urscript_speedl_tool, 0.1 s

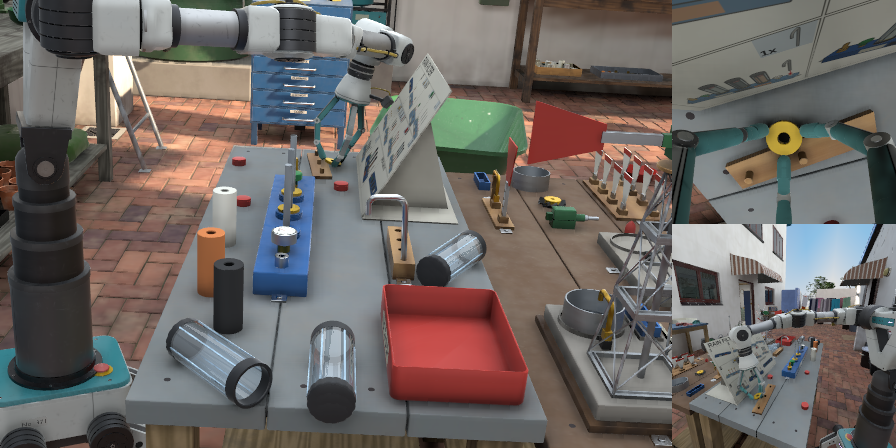R 24 556 1881, -24 97 -2, -70 -19 -69, 36, tips 0 -26 199, 22 14 199, -19 11 198. Base. Camera 574, 2 36 93, 100 -6 0

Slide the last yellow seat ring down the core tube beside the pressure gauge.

speedl(in_tool([-0.004, 0.006, -0.031, 0.00, 0.00, 0.00]), a=5)
rq_move(224)
set_thumb([0.000, 0.000, 0.000])
set_index([0.000, 0.000, 0.000])
set_middle([0.000, 0.000, 0.000])
set_base([0.000, 0.000, 0.00])
